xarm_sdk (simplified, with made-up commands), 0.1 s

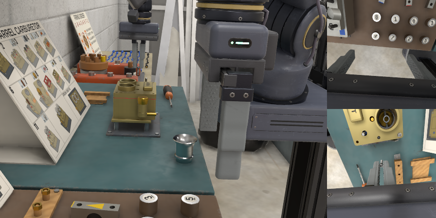R 370 -141 933, 0 0 -100, 100 -8 0, 7. L 260 587 989, 0 0 -100, 0 -100 0, 110. Base. Camera 331 936 1128, -4 -95 -30, -100 3 5
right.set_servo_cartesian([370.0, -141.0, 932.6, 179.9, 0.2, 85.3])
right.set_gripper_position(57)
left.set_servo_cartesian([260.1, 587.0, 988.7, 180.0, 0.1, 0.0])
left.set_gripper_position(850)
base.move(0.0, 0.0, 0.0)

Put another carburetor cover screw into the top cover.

right.set_servo_cartesian([358.8, -96.3, 946.1, 180.0, 0.3, 94.3])
right.set_gripper_position(1)
left.set_servo_cartesian([260.3, 587.2, 988.5, 180.0, 0.1, 0.0])
base.move(0.0, 0.2, 0.0)
